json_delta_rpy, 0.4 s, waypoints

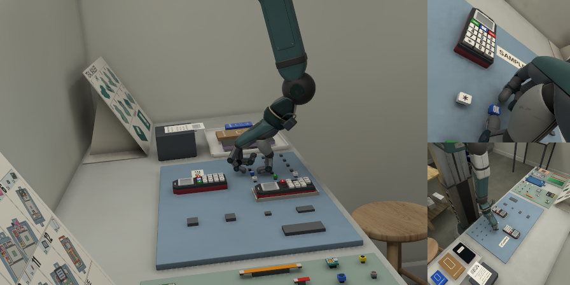R 478 -78 815, 4 0 -100, 97 -22 4, 13, tips 17 27 107, 17 67 108, 6 44 74. Camera 462 1191 1249, 8 -96 -26, -99 -5 -9

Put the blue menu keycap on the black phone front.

{"arm": {"position": {"x": -0.1, "y": 0.1, "z": -0.1}, "rotation": {"roll": 0.0, "pitch": 0.0, "yaw": 0.1}, "grip": 0.05, "thumb": {"thumb_x": 1.0, "thumb_y": 4.9, "thumb_z": 0.1}, "index": {"index_x": 1.4, "index_y": -8.6, "index_z": 0.2}, "middle": {"middle_x": 0.0, "middle_y": 0.0, "middle_z": 0.1}}}
